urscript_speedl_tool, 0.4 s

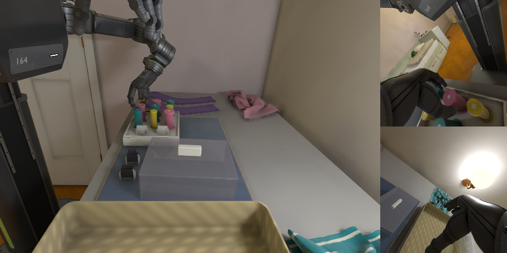R -91 9 286, 0 100 0, 99 0 -13, 81, tips 13 -10 103, 18 89 104, 3 90 105, -11 90 102, -24 88 86. L -164 254 702, -3 100 -2, 59 3 80, 43, tips 12 -11 105, 20 -67 105, 5 -67 105, -8 -34 52, -18 -33 47. Base. Camera 1143, 2 43 90, 100 -5 0

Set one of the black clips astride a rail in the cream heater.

speedl(in_tool([0.000, 0.000, 0.000, 0.00, 0.00, 0.00]), a=5) # right
rq_move(0) # right
set_thumb([0.000, 0.000, 0.000]) # right
set_index([0.000, 0.000, 0.000]) # right
set_middle([0.000, 0.000, 0.000]) # right
set_ring([0.000, 0.000, 0.000]) # right
set_little([0.000, 0.000, 0.000]) # right
speedl(in_tool([-0.125, -0.150, -0.018, 0.06, -0.04, -0.59]), a=5) # left
rq_move(116) # left
set_thumb([0.000, 0.000, 0.000]) # left
set_index([0.000, 0.000, 0.000]) # left
set_middle([0.000, 0.000, 0.000]) # left
set_ring([0.000, 0.003, 0.008]) # left
set_little([0.000, 0.000, 0.000]) # left
set_base([0.000, 0.000, 0.000])
